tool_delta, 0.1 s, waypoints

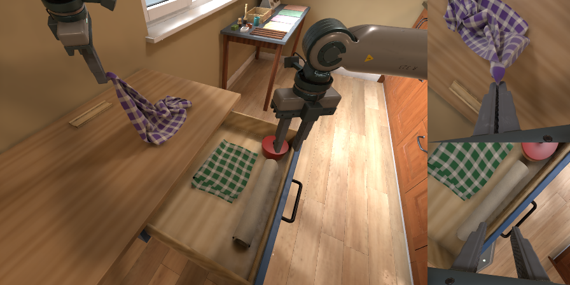R 196 390 362, 0 100 0, 99 0 10, 41. L -310 270 508, -11 96 24, 31 26 -92, 2. Base. Head -6 46. Camera 1379, 0 72 69, 100 0 0

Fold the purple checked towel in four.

R501500500500500501500 L463518429507497491498 B500500500 E500499
